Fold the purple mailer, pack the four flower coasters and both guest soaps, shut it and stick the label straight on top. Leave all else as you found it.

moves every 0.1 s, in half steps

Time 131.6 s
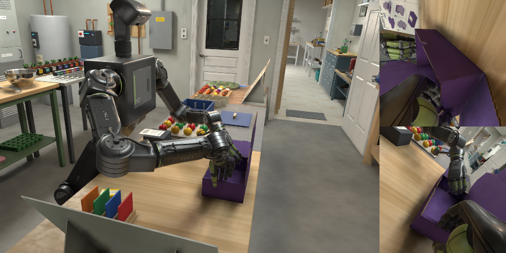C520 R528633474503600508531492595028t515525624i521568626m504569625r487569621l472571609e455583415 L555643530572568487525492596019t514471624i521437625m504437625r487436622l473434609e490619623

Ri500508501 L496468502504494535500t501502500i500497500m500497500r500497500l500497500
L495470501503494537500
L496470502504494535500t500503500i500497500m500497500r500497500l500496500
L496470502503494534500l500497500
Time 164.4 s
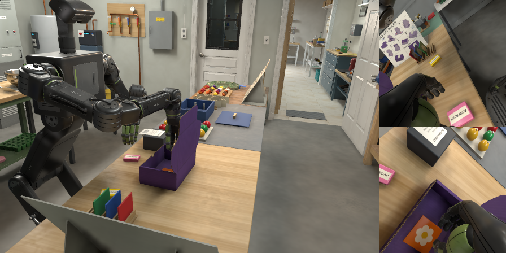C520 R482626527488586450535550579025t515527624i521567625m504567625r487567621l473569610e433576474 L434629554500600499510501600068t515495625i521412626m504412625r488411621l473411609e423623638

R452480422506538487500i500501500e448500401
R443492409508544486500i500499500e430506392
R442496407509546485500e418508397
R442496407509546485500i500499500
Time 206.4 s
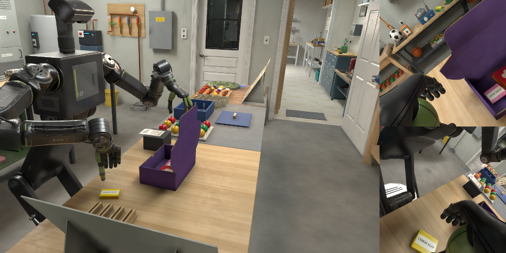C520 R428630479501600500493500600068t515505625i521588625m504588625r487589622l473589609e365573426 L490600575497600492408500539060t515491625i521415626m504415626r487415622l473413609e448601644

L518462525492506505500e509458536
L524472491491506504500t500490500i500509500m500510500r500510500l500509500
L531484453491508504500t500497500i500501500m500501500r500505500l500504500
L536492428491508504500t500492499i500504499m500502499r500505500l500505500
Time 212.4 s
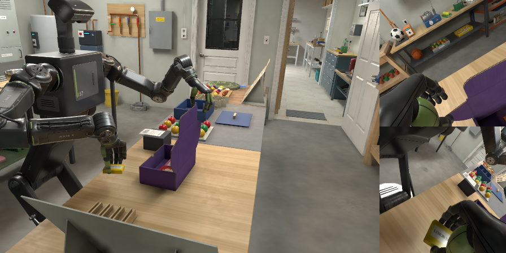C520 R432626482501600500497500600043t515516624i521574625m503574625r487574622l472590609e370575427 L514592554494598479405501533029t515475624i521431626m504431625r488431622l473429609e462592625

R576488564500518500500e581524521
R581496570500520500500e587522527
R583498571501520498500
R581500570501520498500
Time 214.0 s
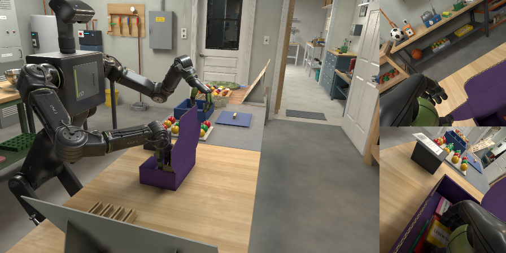C520 R478645519500600500533500594043t515516624i521574625m504574625r488574622l472590609e410592452 L514592554494598479405501533029t515475624i521431626m504431625r488431622l473429609e462592625

R497498501t500499500i500501500m500501500r500501500l500501500
Rt499497500i500503500m500503500r500504500l500503499
Rt500496500i500505500m500506500r500506500l500505498
Rt500492500i500510500m500510500r500511500l500506498
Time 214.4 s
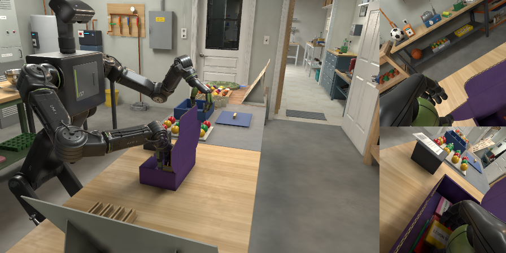C520 R478645519500600500533500594048t514514625i521576626m504576626r488576622l473592608e410592452 L514592555494598479405501533029t515475624i521431626m504431625r488431622l473429609e462592625

Rt500495500i500508500m500508500r500508500l500502499
Rt500498500m500504500l500498501
Ri500501500l500494502
Rl500493502
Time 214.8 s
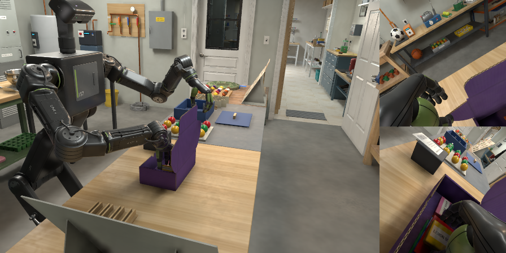C520 R478645519500600500533500594061t514508625i521585626m504585626r488585622l473592608e410592452 L514592554494598479405501533029t515475624i521431626m504431625r488431622l473429609e462592625

hold
hold
Rt501500500
R498498499
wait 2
R497456498
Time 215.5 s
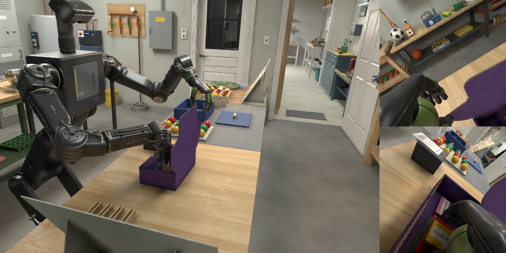C520 R478644519500600500533500594061t515509625i521585626m504585626r488585622l473587609e410592452 L514592554494598479405501533029t515475624i521431626m504431625r488431622l473429609e462592625

R498414496500502500500
R494400487500506500500
R487410476502512501500
R480420455503522502500
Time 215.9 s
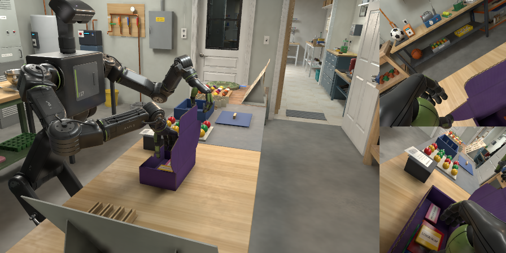C520 R476624515500600501540499592061t515509625i521585626m504585626r488585622l473587609e410585447 L514592555494598479405501533029t515475624i521431626m504431625r488431622l473429609e462592625

R476430439505530503500e456462450
R471436429507536504500
R471436424507538504500
R469438423504538505500
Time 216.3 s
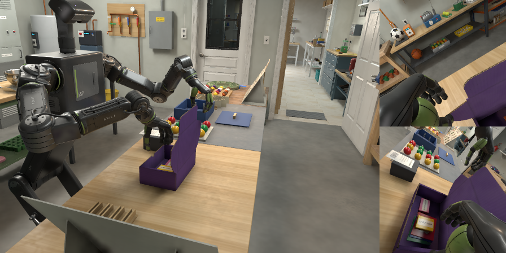C520 R470610499499600506563496577061t515509625i521585626m504585626r488585622l473587609e397577436 L514592554494598479405501533029t515475624i521431626m504431625r488431622l473429609e462592625

R471440424504540505500 L499498502
R476444432505540503500
R481448442507540504500t500503500i500497500m500497500r500497500l500497500
R489458456506542506500t500504500i500498500m500498500
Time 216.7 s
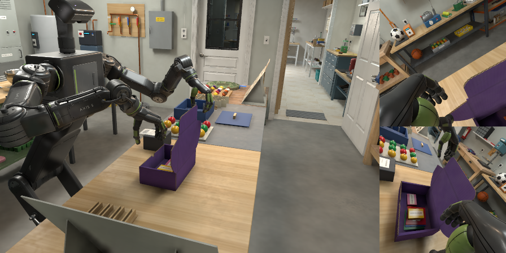C520 R466599485499599511584495554059t515510625i521583626m504583626r488584622l473586609e384570428 L514592554494598479405501533029t515475624i521431626m504431625r488431622l473429609e462592625

R499468471506546506500i500496500m500495500r500496500l500496500
R512476488507552504500t500504500i500495500m500494500r500495500l500495500
R522484502507556504500t500509500i500490500r500495500
R534492513508562507500t500509500i500495500m500494500r500495500l500496500
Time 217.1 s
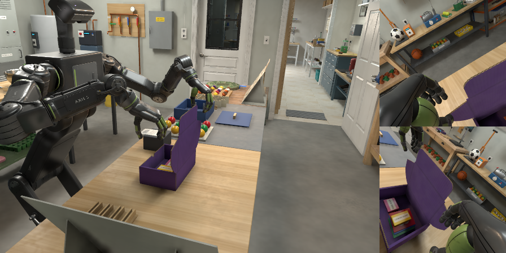C520 R468595482500599516597496523048t515515625i521578626m504578626r488579622l473581609e383568428 L514592554494598479405501533029t515475624i521431626m504431625r488431622l473429609e462592625

R544494520509564505500t500508500i500494500m500494500r500495500l500496500
R552494515507558504500i500494500m500494500r500495500l500495500e563500524
R555492505505548503500t500504500m500495500r500495500l500496500e562496526
R566488495502538501500t500505499i500497499m500498499r500495500l500495500e562494528
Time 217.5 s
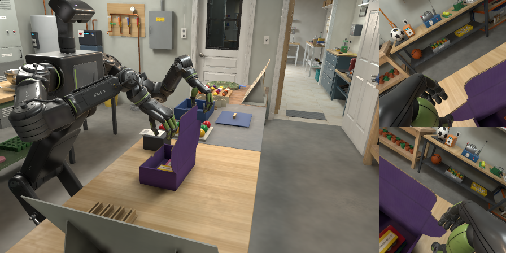C520 R479594485504598521598500480033t515523625i521570626m504571626r488573622l473575609e395568432 L514592554494598479405501533029t515475624i521431626m504431625r488431622l473429609e462592625

R571488487500530500500t500500499i500499500
R546490490500518500500t499501500m500499500l500497500
R514496497
hold
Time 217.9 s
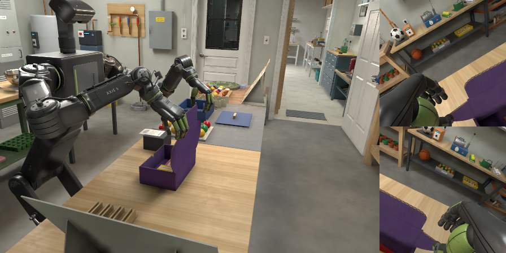C520 R490592483507598520594500466030t515525625i521569626m504569625r488569622l473572609e403567436 L514592554494598479405501533029t515475624i521431626m504431625r488431622l473429609e462592625

hold
hold
R499498502
R501498503
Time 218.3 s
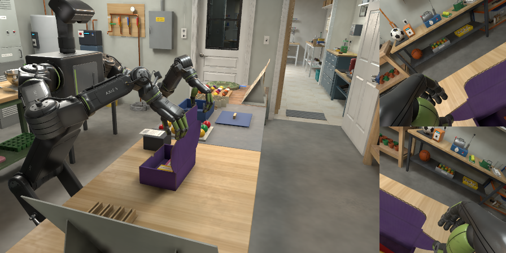C520 R490592483507598520594500466029t515525625i521569626m504569626r488569622l473571609e403567436 L514592554494598479405501533029t515475624i521431626m504431625r488431622l473429609e462592625

hold
hold
hold
R496520500t501504499i500497499m500499499r500498500l500498500 L496520500t500497500i500502500m500501500r500502500l500502500
R494542499t501509498i500494499m500497499r500495500l500495500 L494542499t500492498i500505499m500502499r500505500l500505500
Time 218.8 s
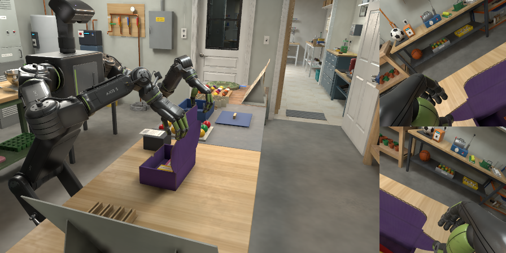C520 R490592483507598520594500466029t515525625i521569626m504569625r488569622l473571609e403568436 L514592554494598479405501533029t515475624i521431626m504431625r488431622l473429609e462593625

R491552499t500503500i500498500m500499500 L494550499t500498500i500502500m500501500
R492548498t500507499i500496500m500498500r500495500l500495500 L496548500t500494498i500504499m500503499r500505500l500505500
R490548497t499501501i500497500m500496500 L496550500t499499501i500503500m500504500
R492546498 L496546500i500504500m500504500
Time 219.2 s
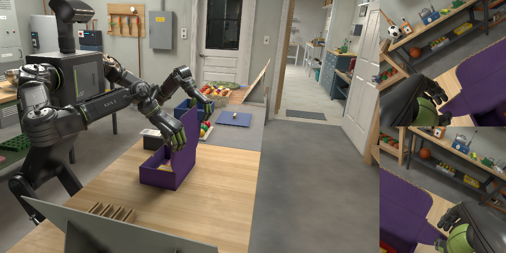C520 R488605482507598520594500466017t515533624i521563625m504566625r488563622l473565609e400573436 L513605554494598479405501533018t515469623i521436625m504434625r488437622l473435609e457599627

R496528500t500499501m500496500l500499500 L496528500t500500501m500504500
R497508501t501505499i500497500m500499500 Lt500497499m500501500
Rt501500500i500500501m500498500 Lt501488496i500506498m500503499
Rt501506499i500498500m500499500r500495500l500495500 Lt500498500i500501500m500500501r500505500l500505500
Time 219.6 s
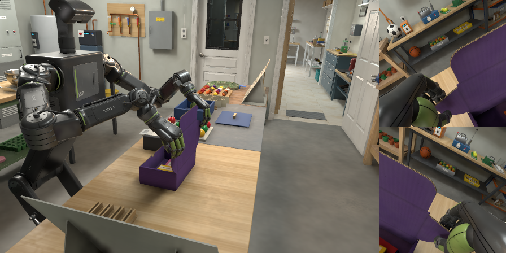C520 R488609482507598520594500466012t515535624i521561625m504563625r488562622l473564609e399575436 L513609554494598479405501533012t515465623i521439625m504437625r488438622l473436609e456601628

Rt500502500i500496500m500496500 Lt501494499i500504499m500501500
Ri500494500m500496501r500495500l500495500 Lt501491497i499506498m500503499
Rt499502501i500495500m500496501r500495500l500495500 Lt502484494i499509497m500505498r500502500l500502500
Ri500494500m500495500r500495500l500495500
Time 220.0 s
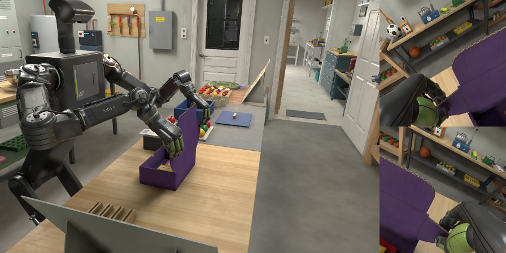C520 R488609482507598520594500466006t515537624i521556626m504558626r488557622l472558609e399575436 L513609554494598479405501533000t516457621i521443624m504441624r488442622l473441609e456601628

Rt500503501i500494500m500494500r500495500l500495500 Li500508497m500503499r500502500l500501500
Rt500505500i500499500m500494500r500496500 Li500509497l500502500
Rt500504498i500496498m500499499r500495500l500495500
Rt501512495i499492496m500499498 Lt501490496m500503499r500501500
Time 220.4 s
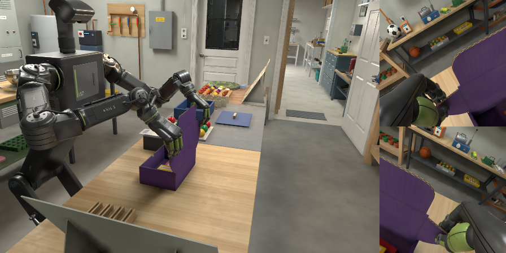C520 R488609482507598520594500466000t515538625i521553626m504553626r488552622l472553609e399575436 L513609554494598479405501533000t516457621i521444624m504442624r488444622l473442609e456601628

Rt502520491i499490495m500497497r500497498 Lr500501500
Rt503524490i499490495m500496498r500497498 Lt501489496i499509497l500501500
Rt503525490i499490495l500499500 Lr500501500
Rt503524491r501498499
Lt501488495i500510496m501504499r500501500
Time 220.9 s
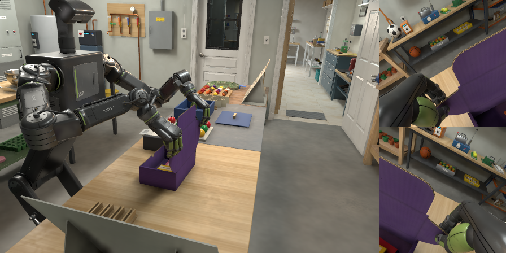C520 R488609482507598520594500466000t515539625i520551626m504552624r488550622l472549609e399575436 L513609554494598479405501533000t516457622i521444624m504442624r488446622l473444609e456601628

Rt502523491
hold
L497496501
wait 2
R493498503502512501500 L493498500500486504500
R490500505504526505500 L487498502498474508500
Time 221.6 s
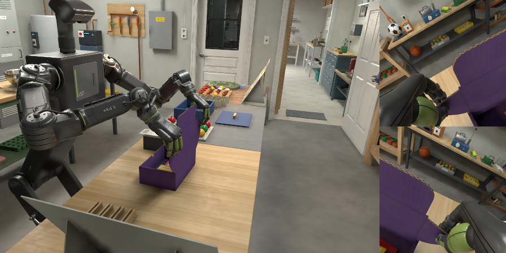C520 R488609482508598521593501463000t515539625i520551626m504552624r488551622l472549609e399575436 L513609554493598479404499529000t516457622i522444624m504443624r488446622l473444609e456601627

R486500508506532506500 L483500501498468508500
R485500510506532506500e517500510 L481500500499466509500
R485500514508532507500e519500511 L480500498499468509500
R487500518508532507500e522502513 L480500495498470511500
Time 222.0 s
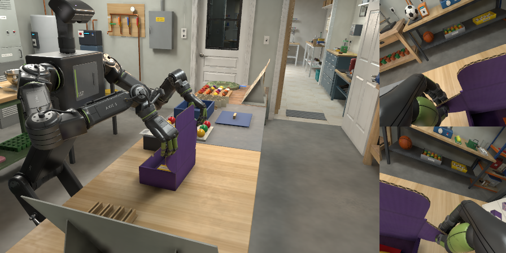C520 R485609483508597522583506445000t514538625i520550625m504552624r488552622l472549609e402575437 L510609554493597477400494507000t515457622i522444624m504442624r488446622l473444609e456602624

R487500522508530507500 L476500493498470511500
R486500527508530507500 L472500488498472511500t503488495m500506498r500501500l500501500
R489500530508530507500t505523490i500491496m501496498 L473500483498472511500
R489500533508528507500 L475500480498470511500
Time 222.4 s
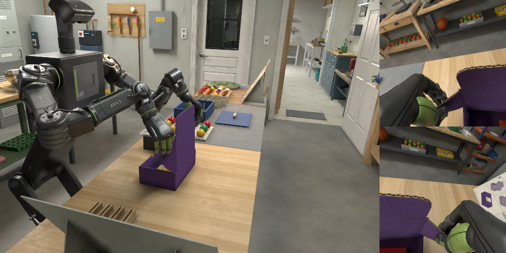C520 R482609486510596525565513425000t514539625i520552626m504552624r488550621l472549609e406576441 L505609554492596474403486482000t515457622i522443624m504443624r487448621l473444609e456603618

R492500533508528507500t505523490i500488495 L476500478498470511500e506498464
R495500532508526507500t502518493i499490496m500498499 L477500479499474509500t502491496i499509497m500502499r500499500e512486479
R491500530502506504500t499506498i499496499m500501500 L478502487501494503500t500496499i500504499m500499500r500500499e508488498
R483502527497486501500t497499500i499500500m500503501r500502500l500501500 L475502494501514498500t499500500i501500500m500497501r500499500l500499500e499498513
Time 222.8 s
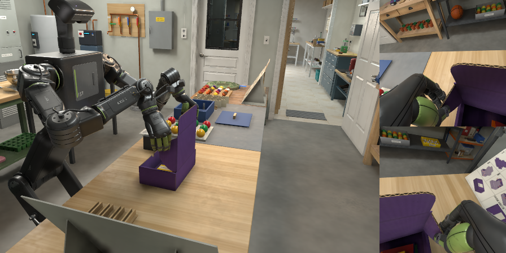C520 R481609491511596527551518416000t518538625i521555627m505550623r488548621l472549609e411577445 L501608551492596472408482466000t517458622i521442625m504446623r487447621l473445609e458602614

R479500523497476498500t497497500i500502500m500505501r500504500l500504500 L473500498500522496500t498502500i501498500m500495501r500497500l500496500
R480500518496474495500t497500500i500498500m500502501r500502500l500501500 L475500499500526493500t498498499i500501500m500498501r500499500l500499500
R482500515497470493500t497500499i500500499m500503500r500503500l500503500 L478500501501530491500t498500499i500500499m500497500r500498500l500498500
R483502513498464492500t497497499i500503499m500505500r500506500l500505500 L481500500498536492500t498505499i500498499m500494500r500493500l500493500
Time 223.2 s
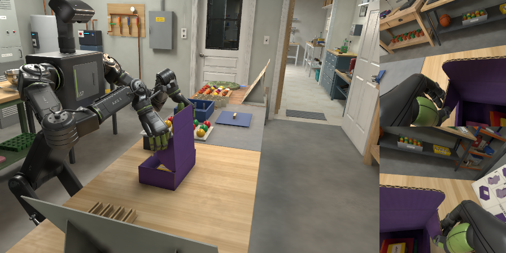C520 R477609493510596524565513425007t518535625i520559628m505554624r488551621l472551609e408577442 L497609551492596475402487482006t517461623i521437626m504441624r487445621l473443609e456603620

R486502512496460491500t496484498i500517496m500513500r500520501l500520500 L483500501496538491500t497518501i500489499m500487501r500482500l500483500
R486500512496460491500t496493499i501505497m500506501r500508501l500507500 L483500501496540491500t497515501i500494499m500494501r500491500l500490500
R487500511498462492500t497484498i502513495m499514501r500510500l500513500 L483500501496540491500t498522501i500486499m500488501r500489500l500486500
R489500507499464490500t500495500i502506497m499508501r500507500l501509499 L485502502496538491500t500508501i501492500m500494500r500494500l500494500
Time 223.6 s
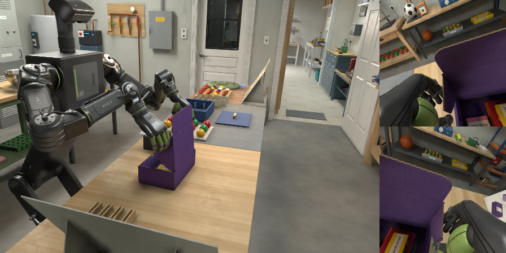C520 R475610495509597524584506446029t514524624i520572624m504564625r488564622l472564610e401578438 L494609552492597475401494510034t514478624i521426625m504431625r487432621l473428610e453604628

R487500506499462490500t501489501i502515497m500516501r500515500l500513500 L486502503496536491500t500509501i501486500m500489500r500488500l500489500
R488498504498466492500t501496501i502509499m500509500r499511500l500511500 L489502503495534492500i501490500r500491500
R488498493499478495500t501490500i502513500m500513500r500513500l500514500e471488482 L499500509498522496500m500495500
R487496478t501496500i502505501m500505500r500506500l500508500 L511498513
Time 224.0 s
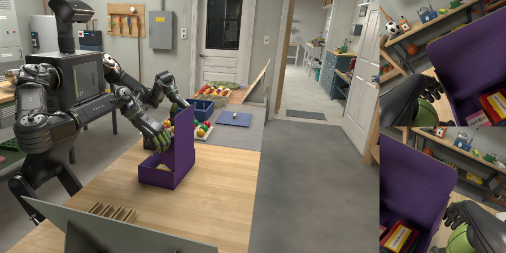C520 R472610495509597525594500466054t515514624i521587622m504579625r488579621l472581610e394577434 L492610553492596475405500532054t514486625i521413624m504420625r487420622l473418610e451604635

R485496467t500489500i502510501m500511500r500511500l500511498 L516498517i501500500r500499500
R481496463t500496500i501504501m500504500r500505500l500504500 L514498515i501501501
R471494455t500489500i501510501m500511500r500511500l500510497 L514498515i501503501
R466492449501498498500i499503502 L512496514i501503501
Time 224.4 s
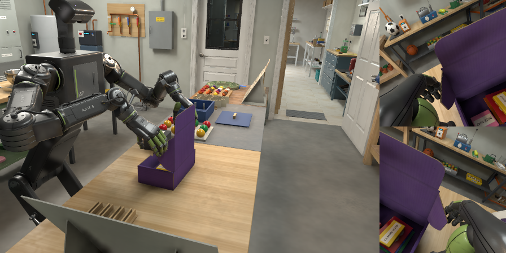C520 R468610487509596525594500467072t515505624i523597623m504589625r488589622l472591608e385574429 L496610556491596475405500533055t514487625i521413625m504420625r487419621l473418610e450603637

R480492455501486491500i498499502 L506498509i500504500
R501492468503474483500t500499500i498493501m500500499r499500500l501500500 L501498503i500504500
R522494478506466478500t500501500m500499500r500499500l500499501
R538494488507460474500t500503500i500495500m500497500r500497500l500497501 L499498502i500503500
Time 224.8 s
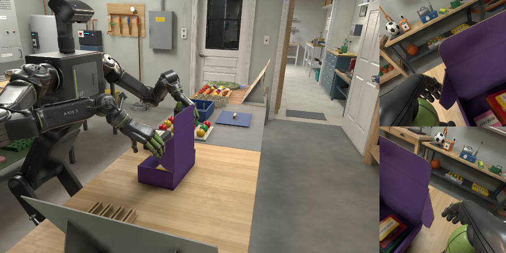C520 R468608479514595529598490483079t515500624i521594625m504593625r487594622l473595607e373571426 L497610557491596475405500532053t514487625i522417625m504420625r487419621l473418610e450603638

R544494494505456473500t500506501
R543494495505456473500t500504500i500496500m500496500r500496500l500498501 Li499503500
R541494494505460473500t500505500i500496500m500498500
R539496493505462473500t500501499m500496500r500497500l499500500
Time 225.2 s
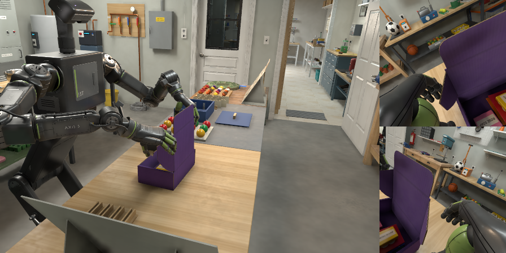C520 R477608478521590537596473511071t515504625i521590625m504590625r488591622l473590609e374572427 L497610557491596475405500532052t514487625i521418625m504420625r487419621l473418610e450603638

R541496494505460473500t500502500i500497500m500498500r500498500e535548519
R543494498504458474500t500508500i500494500m500496500e550566530
R539496512501460479500t500501500i500500501m500499500
R532496529496466488500t500497500i500503500m500502500r500501500l500502499
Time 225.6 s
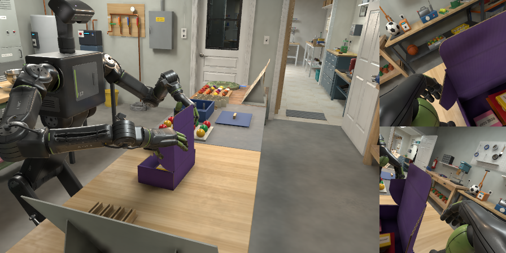C520 R487607477524584548580455539060t515510625i521585625m504587625r488588622l472590609e383583432 L497610557491596475405500532052t514487625i521419625m504420625r487419621l473418610e450603638

R523498551486474501500
R514498569478482510500l500501500 Li501500500
R507498554482490510500i500501500r500501500
R503498523
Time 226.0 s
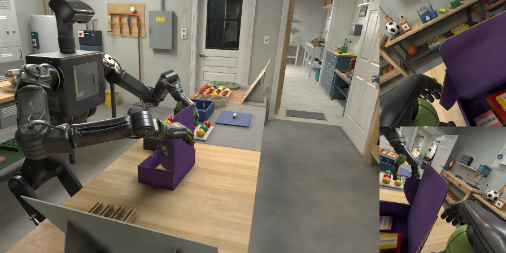C520 R491607488514590542575463555069t515505625i521589625m504589625r488589622l472592608e395582436 L497609557491596475405500532052t514487625i521419625m504420625r487419621l473418610e450603638

hold
Li500499500
hold
hold
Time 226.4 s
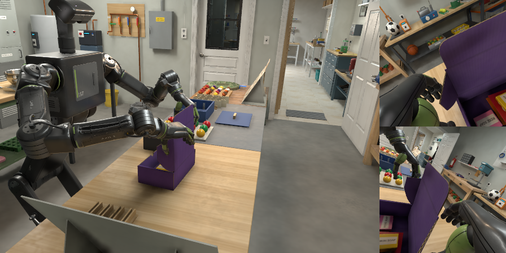C520 R491607489513591540575464556070t515505625i521589625m504589625r487590622l472591609e395582436 L497610557491596475405500532052t514487625i521418625m504420625r487419621l473418610e450603638

hold
Re502516508
R496498502e504534516
Re505542522
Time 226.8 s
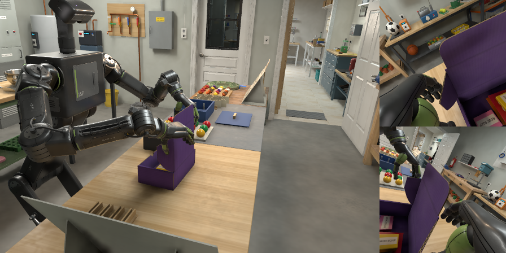C520 R491607489513591540575464556070t515505625i521589625m504589625r487590622l472591609e395585438 L497610557491596475405500532053t514487625i521418625m504420625r487419621l473418610e450603638

Re507540523
Re510538527 Li499501500
Re510540530
Re511530525
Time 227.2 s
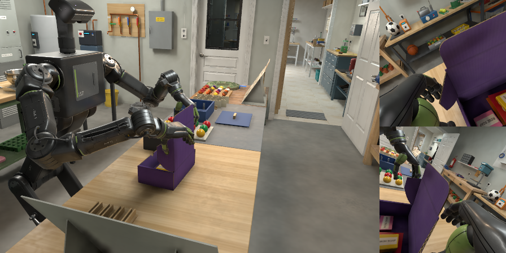C520 R491607489513590541575464556070t515505625i521589625m504589625r487590622l472591609e396594443 L497609557491596475405500532052t514487625i521418625m504420625r487419621l473418610e450602638

hold
R500496500 Li501500500
hold
hold
hold
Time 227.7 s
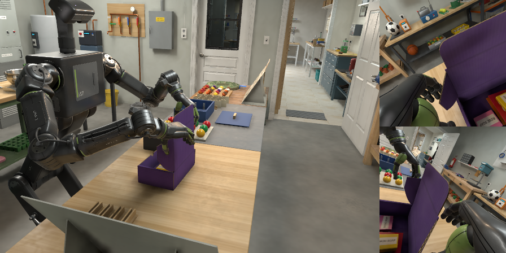C520 R491608489513590540575464556070t515505625i521589625m504589625r487590622l472591609e397596444 L497610557491596475405500532052t514487625i521418625m504420625r487419621l473418610e450603638

R486498508506512501500t500503500i500498500m500499500r500496500l500497501 L496498500500504500500
R473500514512522500500t501514500i500492500m500496500r500495500l500496501 L493498500500506500500
R472500516514526499500t500504500i500495500m500495500 L488498497
R477498514516526500500t500507500i500496500m500497500r500497500l500497500 L484498492498502499500
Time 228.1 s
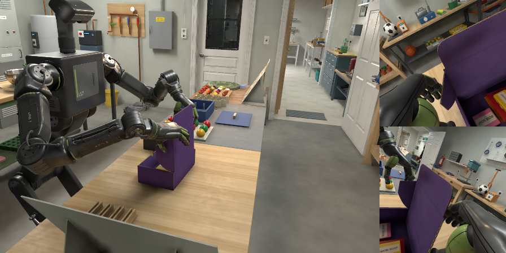C520 R487608492520587545583460540058t514511625i521583625m504586625r488585622l472587610e390598443 L496610556491596475406500535053t514487625i521418625m504420625r487419621l473418610e450603638

R485500514516524500500t501517497i500490499m500493499 L483500490
R490502513517524499500t501498500i500499500m500500501r500498500l500498500 L483500490500502500500
R492500514516522496500t502504500i500497500m500497500 L483500490
R490500513515522495500t502493501i500503501r500497500l500498500 L486502489
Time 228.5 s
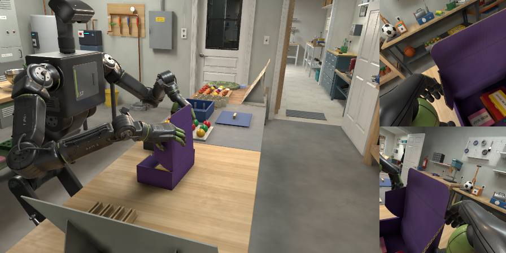C520 R486608494528581551587456522052t512515624i521580625m504583626r488583622l472585610e382602442 L493610554491596475407500536052t514487625i521419625m504420625r487419621l473418610e450603637

R489504514515520495500t503496500i500501500r500498500 L485502491
R487504513514518492500t503498500i500499500m500500501r500497500l500498500 L484502492501500503500
R487504513511514490500t504500500i500499500m500498500 L484504495502500508500
R485506514507508488500t504500500m500499500r500497500l500498500 L484506500504500512500
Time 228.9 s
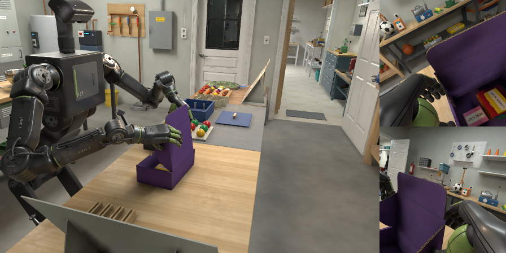C520 R484608496540574554586450506053t512512624i521579625m504581626r488580622l472583610e375607444 L490611553488596476406498535052t514487625i520419625m504420625r487419621l473418610e450604636

R481506512505500484500t504509499i500496499m500497499 L484510504506502513500
R478508513501494482500t504519498i500491499m500495499r500498500l500498500 L482512506505502515500
R476510513500492484500t505529495i500485498m500492499 L481512507505500515500
R476510513500490484500t504525494i500487498m500492499r500494500l500494500 L481514507505500515500
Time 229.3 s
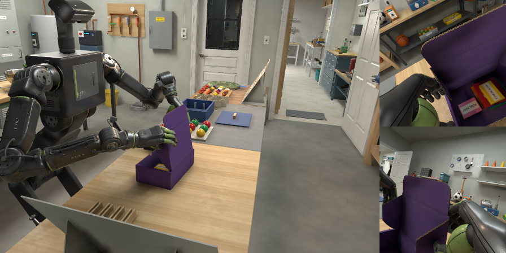C520 R479610498547568557578438508029t514529622i521572625m504574624r488578622l472580610e368608444 L486614554477595480407485535052t514487625i521418625m504420625r487419621l473418610e450604635

R476514513500490484500t502490502i500504501m500501501r500499500l500499500 L481516507504502512500
R477518512500490484500t501481503m500503501l500499500 L481518507504502512500i501500501
R478522510499492486500t501477503i500506501 L482520506506500513500
R480522509498492487500t501486501r500500499 L485520505506500513500
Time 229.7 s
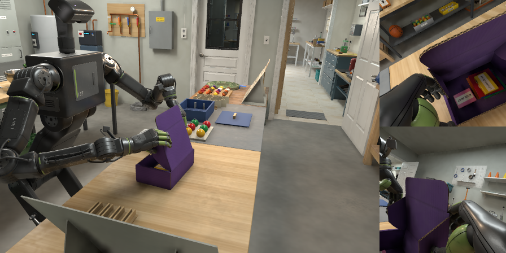C520 R475613500551562560570430512049t515514625i521579626m504576625r488577622l472578610e363608444 L482618555468593484409475534052t514487625i521418626m504420625r487419621l473418610e450605635

R480524509499492490500r500499500 L487520506504500512500i501500500
R483524509500494493500t501508500i500496499m500499500r500495500l500495500 L494518506503504511500t501494500i500506500m500506500r500506500l500504500
R483524509499494495500t501525496i500488498m500495499 L534498509501516503500t501488500i500512499m500512500r500512500l500510500
R484524507496492500500t503539490i500480496m500492498 L574480509497526493500t500495500i500506499m500505500r500505500l500503500
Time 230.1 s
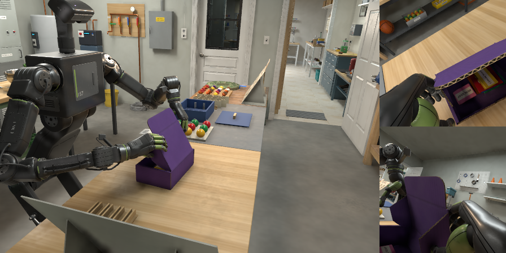C520 R471618501551560562566427516038t515523624i521579625m504573625r488572622l472574610e359615452 L486620557463592488414471541037t515480625i521427626m504428625r487427622l473424610e450605634

R487514506487488518500t503536489i500478496m500492498 L577480485497530489500t500496500i500507500m500505500r500505500l500502499
R488502504475484534500t502513496i500489498m500497499 L557492452500532488500t500496500i500505500m500505500r500505500l500502499
R487498499466484540500t500492503i500502501m500503501 L534502420503530488500i500505500m500505500r500505500
R483502497465486539500t499487504i500503501m500502501r500497500l500497500 L521512400504528486500t500495500i500506500m500505500r500505500l499505500
